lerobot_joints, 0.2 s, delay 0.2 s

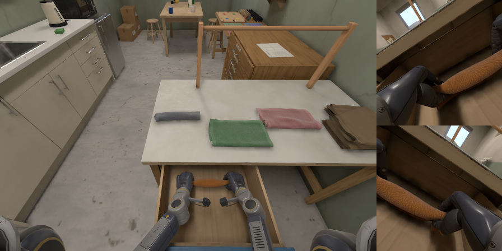R joints 11 -19 1 85 55 -20 -55, 414 -197 638, 31 15 -94, 95 1 31, 7, tips 16 29 125, 20 52 126, 4 50 127, -13 47 121, -28 86 110. L joints 22 -12 -54 76 -66 -27 79, 413 -13 639, 31 -16 -94, -95 0 -31, 5, tips 17 -31 125, 26 -52 126, 2 -51 127, -13 -48 122, -28 -49 109. Torso joints 555. Base. Head 0 48. Camera 110 -1 1414, 67 0 -74, 0 -100 0
{"right_j1.pos": 10.6, "right_j2.pos": -18.9, "right_j3.pos": 0.6, "right_j4.pos": 85.1, "right_j5.pos": 55.3, "right_j6.pos": -20.2, "right_j7.pos": -55.2, "right_grip.pos": 7, "right_thumb_x.pos": 16.0, "right_thumb_y.pos": 28.8, "right_thumb_z.pos": 124.9, "right_index_x.pos": 20.5, "right_index_y.pos": 51.9, "right_index_z.pos": 126.0, "right_middle_x.pos": 4.3, "right_middle_y.pos": 49.5, "right_middle_z.pos": 126.9, "right_ring_x.pos": -12.7, "right_ring_y.pos": 47.0, "right_ring_z.pos": 121.4, "right_little_x.pos": -27.6, "right_little_y.pos": 86.2, "right_little_z.pos": 109.7, "left_j1.pos": 22.5, "left_j2.pos": -12.4, "left_j3.pos": -54.3, "left_j4.pos": 75.9, "left_j5.pos": -66.4, "left_j6.pos": -26.8, "left_j7.pos": 78.6, "left_grip.pos": 5, "left_thumb_x.pos": 17.2, "left_thumb_y.pos": -31.3, "left_thumb_z.pos": 125.3, "left_index_x.pos": 26.4, "left_index_y.pos": -52.0, "left_index_z.pos": 126.2, "left_middle_x.pos": 1.8, "left_middle_y.pos": -51.1, "left_middle_z.pos": 127.1, "left_ring_x.pos": -12.9, "left_ring_y.pos": -48.0, "left_ring_z.pos": 122.3, "left_little_x.pos": -27.9, "left_little_y.pos": -48.7, "left_little_z.pos": 109.4, "t1.pos": 554.7, "forward.pos": 0.0, "left.pos": 0.0, "turn_left.pos": 0.0, "pan.pos": 0.0, "tilt.pos": 48.0}

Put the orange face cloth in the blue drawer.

{"right_j1.pos": 10.4, "right_j2.pos": -18.1, "right_j3.pos": 0.6, "right_j4.pos": 84.0, "right_j5.pos": 55.6, "right_j6.pos": -19.8, "right_j7.pos": -55.4, "right_grip.pos": 1, "right_thumb_x.pos": 17.6, "right_thumb_y.pos": 53.3, "right_thumb_z.pos": 116.1, "right_index_x.pos": 19.4, "right_index_y.pos": 36.0, "right_index_z.pos": 118.9, "right_middle_x.pos": 5.0, "right_middle_y.pos": 40.1, "right_middle_z.pos": 121.7, "right_ring_x.pos": -12.6, "right_ring_y.pos": 47.6, "right_ring_z.pos": 121.2, "right_little_x.pos": -27.0, "right_little_y.pos": 86.1, "right_little_z.pos": 109.7, "left_j1.pos": 22.8, "left_j2.pos": -11.0, "left_j3.pos": -55.3, "left_j4.pos": 74.5, "left_j5.pos": -66.6, "left_j6.pos": -26.9, "left_j7.pos": 80.0, "left_grip.pos": 0, "left_thumb_x.pos": 17.9, "left_thumb_y.pos": -58.0, "left_thumb_z.pos": 115.4, "left_index_x.pos": 19.7, "left_index_y.pos": -36.2, "left_index_z.pos": 119.3, "left_middle_x.pos": 4.2, "left_middle_y.pos": -41.1, "left_middle_z.pos": 121.4, "left_ring_x.pos": -12.6, "left_ring_y.pos": -47.5, "left_ring_z.pos": 121.8, "left_little_x.pos": -27.9, "left_little_y.pos": -48.6, "left_little_z.pos": 109.4, "t1.pos": 554.7, "forward.pos": -0.2, "left.pos": 0.0, "turn_left.pos": 0.0, "pan.pos": 0.1, "tilt.pos": 48.0}
